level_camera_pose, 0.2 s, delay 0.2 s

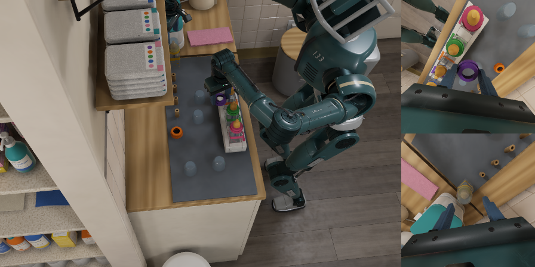R -100 1205 1199, 0 100 0, -40 0 -91, 66. L 87 1222 899, 0 100 1, -88 1 -48, 48. Base. Camera 2290, 1 85 52, 100 -1 0
R475801550500600500460500409066 L522806475500600501412501452048 B500500500

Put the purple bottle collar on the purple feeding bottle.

L524802486500600501483501401038
